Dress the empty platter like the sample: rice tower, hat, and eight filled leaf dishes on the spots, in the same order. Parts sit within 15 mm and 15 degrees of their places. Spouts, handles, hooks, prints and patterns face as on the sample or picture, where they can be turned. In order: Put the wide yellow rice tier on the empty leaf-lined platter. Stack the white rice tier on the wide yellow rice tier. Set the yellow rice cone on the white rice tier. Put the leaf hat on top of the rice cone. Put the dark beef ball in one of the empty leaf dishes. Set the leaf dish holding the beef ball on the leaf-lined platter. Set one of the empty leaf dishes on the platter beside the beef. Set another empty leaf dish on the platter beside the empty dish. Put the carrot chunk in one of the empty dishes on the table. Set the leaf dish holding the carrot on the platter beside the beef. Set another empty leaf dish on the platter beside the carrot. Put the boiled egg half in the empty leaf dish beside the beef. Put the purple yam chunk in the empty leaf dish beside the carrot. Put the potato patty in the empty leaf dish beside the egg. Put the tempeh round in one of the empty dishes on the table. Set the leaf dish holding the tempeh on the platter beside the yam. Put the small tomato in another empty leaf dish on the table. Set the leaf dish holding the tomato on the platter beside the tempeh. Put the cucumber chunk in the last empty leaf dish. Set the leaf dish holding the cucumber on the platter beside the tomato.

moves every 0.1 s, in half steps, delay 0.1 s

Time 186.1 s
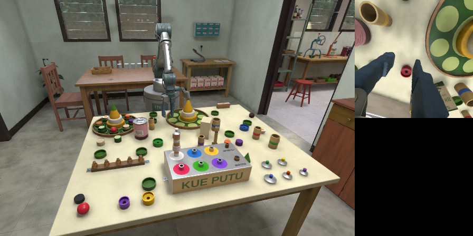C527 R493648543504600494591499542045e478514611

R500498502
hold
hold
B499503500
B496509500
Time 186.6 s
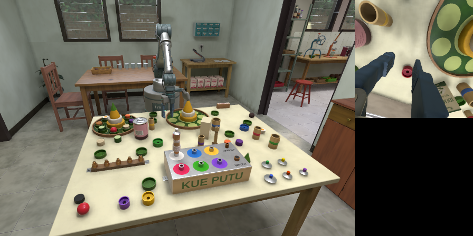C527 R492649542503600493591499540045e478514611

B493517500
B490524500
B488530501
B485536501
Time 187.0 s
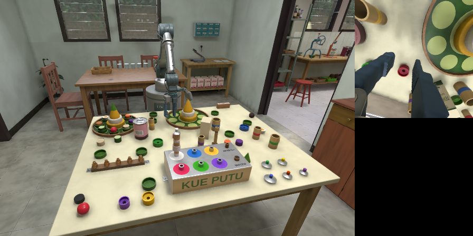C527 R498649545504600493591499540045e484514613

B482541500
B480547500
B478552501
B476557501
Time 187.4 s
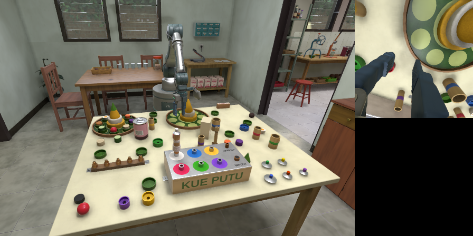C527 R515649551504600493591499541045e501514620

B475561501
B474564500
B472566501
B471568501
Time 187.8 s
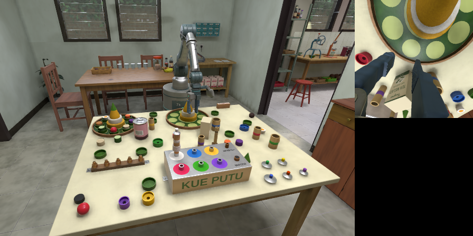C527 R541649560504600493591499541045e526514629

B471570501
B471570500
B471570501
B471569501
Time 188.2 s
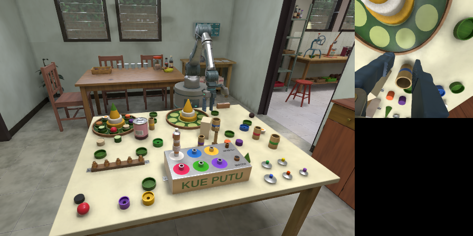C527 R571649571503600493591500541045e556514639

B471568501
B472566500
B474563501
B476559501
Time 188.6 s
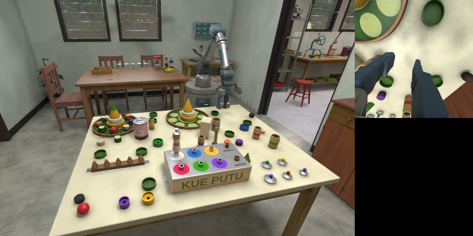C527 R600649582503600493591500541045e585514650

B477555501
B479550500
B481545500
B483539500
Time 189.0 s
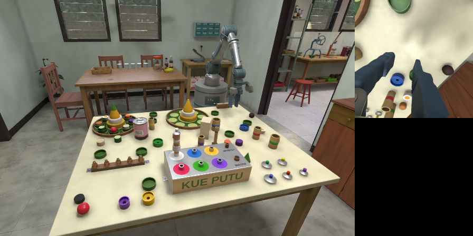C527 R623649590503600493591500541045e608514659

B486533501
B489527501
B491521500
B494514500
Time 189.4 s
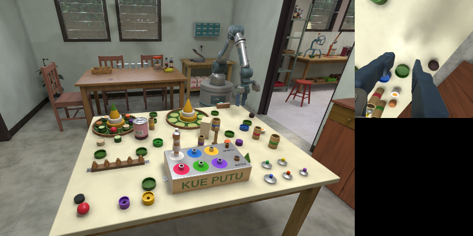C527 R638649596503600493591500541045e623514664

B497507500
B499506500
B497514500
B494527500
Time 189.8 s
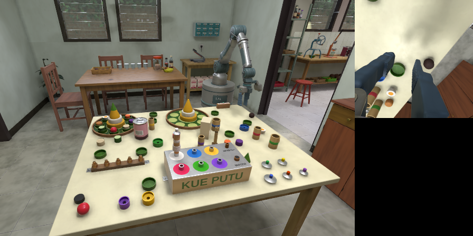C527 R642649597504600493591499541045e627514666

B491540500
B489551500
B487559500
B486563501
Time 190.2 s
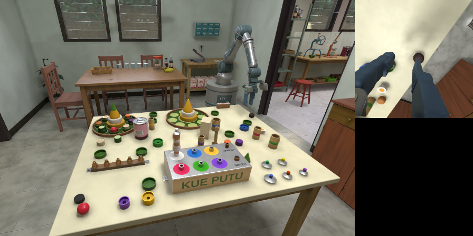C527 R657649600504600493591499542045e642514669

B485564501
B486561501
B487556500
B489548500
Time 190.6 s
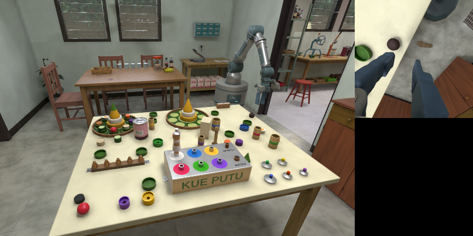C527 R687649606503600493591500542045e674514675

B492538500
B495525501
B498512500
B502508500
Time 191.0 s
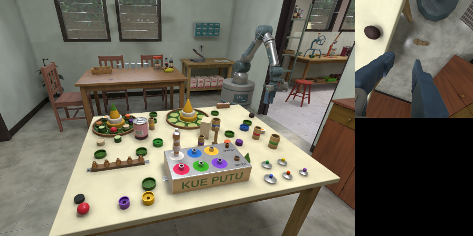C527 R701649608503600493591500542045e685514677

B509514500
B517526500
B524538500
B529547500
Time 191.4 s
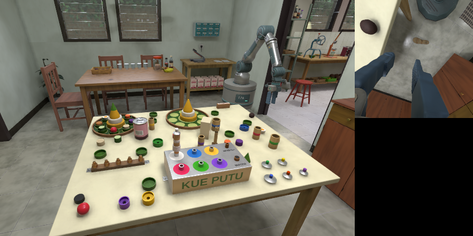C527 R706648605504600493591499542045e691514673

B532553500
B534555500
B534555500
B532552500
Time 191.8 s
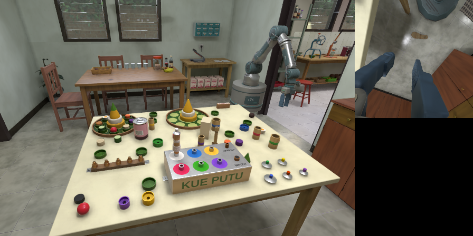C527 R727649591504600493591499542045e712514660

B528546500
B523537500
B517527500
B510515500
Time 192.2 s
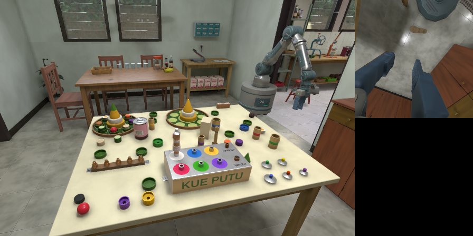C527 R746649579503600494591500542045e730514647

hold
hold
B501500500
B503501499
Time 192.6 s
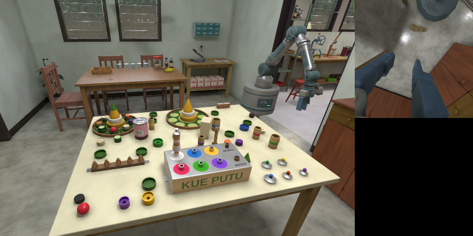C527 R749648576504600493591499542045e734514645

B505501499
B506501500
B506502500
B507502500
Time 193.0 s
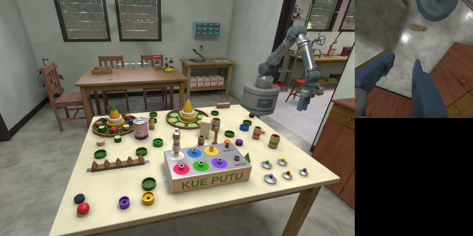C527 R750649574504600493591500542045e735514643

B508502500
B509502500
B509503500
B510503500
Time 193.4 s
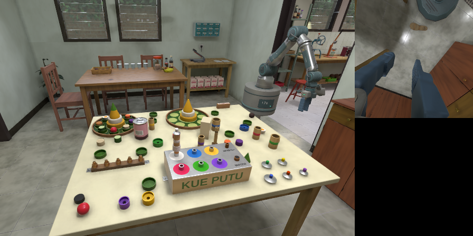C527 R751649571504600493591500542045e735514640

B511503500
B511503500
B511503500
B510503500
